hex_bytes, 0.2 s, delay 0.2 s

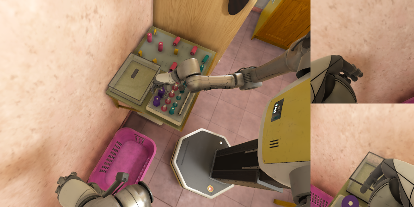R 44 809 378, -11 95 -29, -93 1 37, 27, tips 14 20 134, 17 80 135, 7 47 74, -11 45 65. L -180 570 -40, 0 100 0, 94 0 -35, 104, tips 9 10 133, 25 -112 135, 6 -113 135, -11 -113 131. Base. Camera 950, 3 93 37, 100 -3 0

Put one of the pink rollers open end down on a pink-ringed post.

6017F77297E386C82BBDE8008008008008008008008008008008008008058017FE800800800000800800800800800800800800800800800800800800800
